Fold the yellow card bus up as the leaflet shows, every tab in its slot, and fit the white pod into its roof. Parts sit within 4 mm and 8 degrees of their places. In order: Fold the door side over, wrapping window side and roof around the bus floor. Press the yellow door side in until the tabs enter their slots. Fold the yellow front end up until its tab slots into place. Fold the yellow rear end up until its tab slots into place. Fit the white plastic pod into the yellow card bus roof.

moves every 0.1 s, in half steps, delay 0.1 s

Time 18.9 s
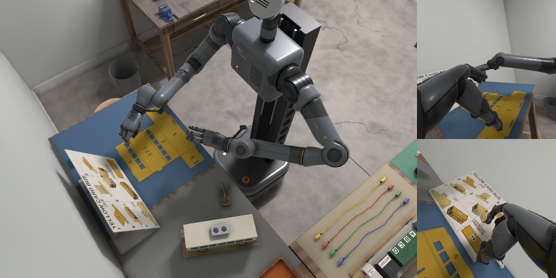C560 R404831430480594473452467419026t517517608i527576609m506544575r487540567e475815537 L486819439462567564591541512096t517513622i529394623m506393625r482393621e611778389

R484564450532542459500 L485582539545484447500
R490558457530544467500e484460407 L486580541531486453500
R493548467525540476500e476452433 L489572538519488463500
R493534477518530485500e477458455 L492556529510490474500
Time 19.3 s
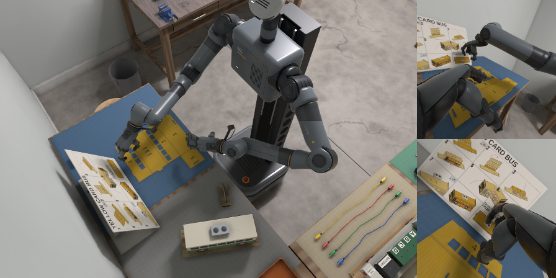C560 R402843423498600497425496434026t517517608i527576609m506544575r487540567e471807517 L483835448475561575596506527096t517513622i529394623m506393625r482393621e600783387

R496520486511520490500e485472470 L495540521504494483500
R499510494505512495500e494486485 L498520512501498492500
R500502498e499496496
Re502500500
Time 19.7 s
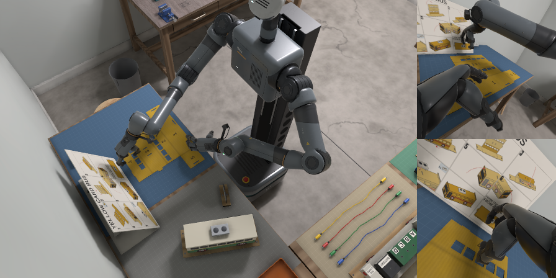C560 R401844422501600500420501440026t517517608i527576609m506544575r487540567e469802512 L483839450478561576596500529096t517513622i529394623m506393625r482393621e597786387

hold
hold
Re489494510
R502500498e477486520
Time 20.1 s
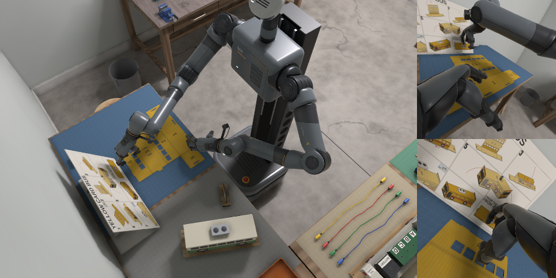C560 R401844422500600500420501440026t517517608i527576609m506544575r487540567e468802513 L483839450477562575596500528096t517513622i529394623m506393625r482393621e597786387

Re469480523
R502502500e469476523
Re478482515
hold
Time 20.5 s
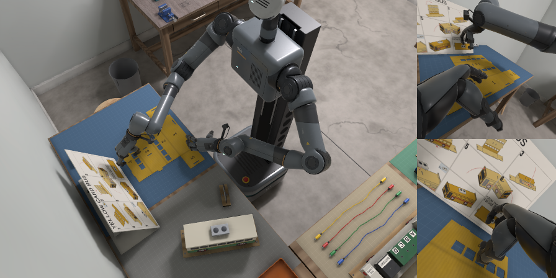C560 R401844422500600500420500441026t517517608i527576609m506544575r487540567e462798517 L483839450477562575596500528096t517513622i529394623m506393625r482393621e597786387

hold
hold
R498514502 L498508502
R497530505 L495518507
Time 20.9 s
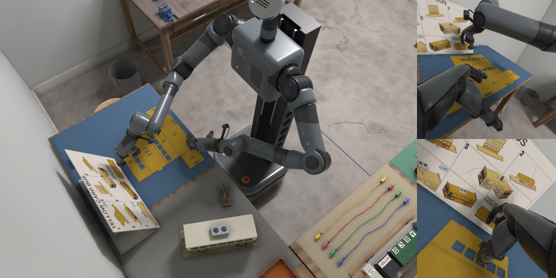C560 R401845422500600500420500440026t517517608i527576609m506544575r487540567e462798517 L483839450477562575596500528096t517513622i529394623m506393625r482393621e597787388

R495548509 L493528509
R495558509 L491534509
R495558507 L493534509
R497546505 L495532509
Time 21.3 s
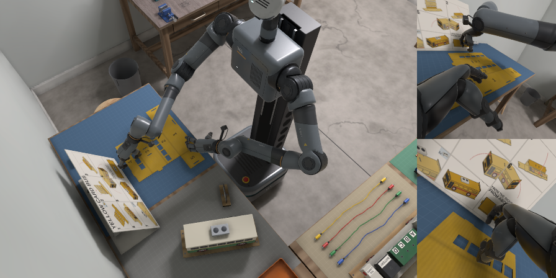C560 R400857424500600500420500440026t517517608i527576609m506544575r487540567e464800516 L481846452477562576596500528096t517513622i529394623m506393625r482393621e595792390

R498532502 L497526505
R500522502 L500520500
R500514500 L500516500
R500510500 L502518500
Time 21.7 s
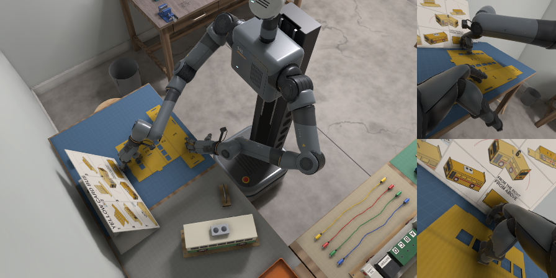C560 R400862424500600500420500440026t517517608i527576609m506544575r487540567e466801515 L480849452476562575596502528096t517513622i529394623m506393625r482393621e595795392

hold
R498504498
hold
hold
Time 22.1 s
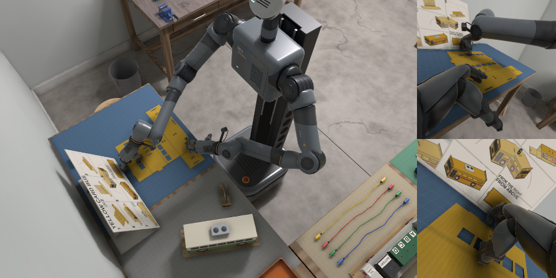C560 R400863424500600500420500440026t517517608i527576609m506544575r487540567e466801515 L480850453475562575596504528096t517513622i529394623m506393625r482394621e596796393

hold
Lr500499500
R496502499
hold
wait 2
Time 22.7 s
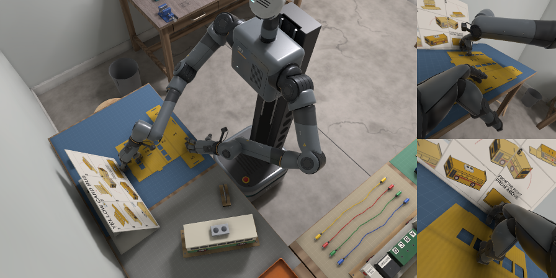C560 R400862424500600500420500440026t517517608i527576609m506544575r487540567e466801515 L480850453475562575596504528096t517513622i529394623m506393625r482394621e596796393

R496504501 Lr500498500
R494508503
R494510503
R496512503
Rt499500500
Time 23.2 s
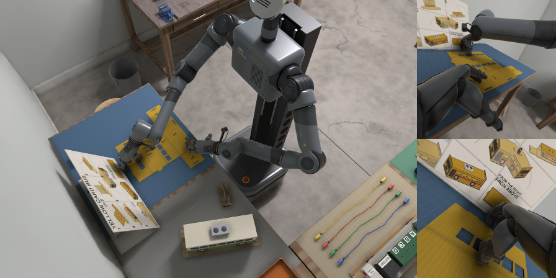C560 R400863424500600500420500440026t518517607i527576609m506544575r487540567e466801515 L481850453475562575596504528096t517513622i529394623m506393625r482393621e596796393

R496510501
Rt499506500i499494500
Rt499511500i499489500
Rt500512500i499488500
Rt500505501i500499500
Rt501503498i500496497m500500499r500500499
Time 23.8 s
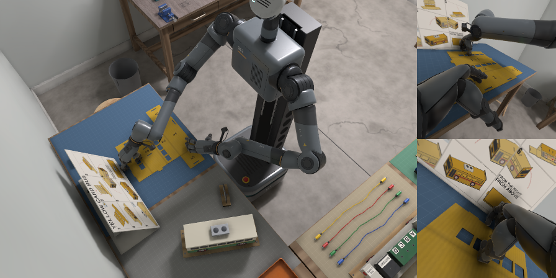C560 R400862424500600500420500441021t517519609i526571610m506544575r487540567e466801514 L481850453475562575596504528096t517513622i529394623m506393625r482393621e596796393

Rt501508497i500492495m500500497r500500497
Rt501510497i499488495
Ri499489496m500500497r500500497
Rt501512497i499487495m500500497r500500497
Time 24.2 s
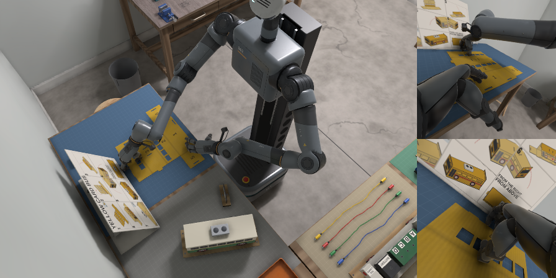C560 R400863425500600500420500441022t517519607i526572609m506544572r487540564e466801514 L481850453475562575596504528096t517513622i529394623m506393625r482393621e596796393

Rm500500497r500500497
Rm500500497r500500497
hold
R496510501500498500500m500500497r500501497 Lr500499500
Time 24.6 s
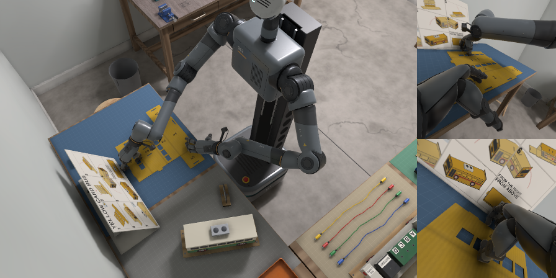C560 R400863424500600500419500441022t517519607i526572609m506544568r487540560e466801514 L481850453475562575596504528096t517513622i529394623m506393625r482393621e596796393

Lr500499500
Lr500499500
Rm500500497r500501498 Lr500500499
Lr500500499
R496508501 Lr500501500
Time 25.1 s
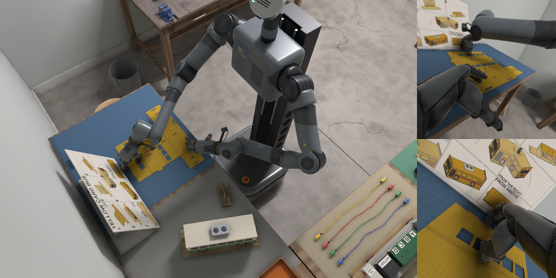C560 R400863424500600500420500440022t517519607i526572609m506544564r487542557e466801515 L481850453476562575596504528096t517513622i529394623m506393625r482393620e596796393

R496502503497500505500m500501499r500501499 Lr500500501
R499488504492500511500 L500514498
R501470506487498518500 Lr500500501
R505458507481498523500
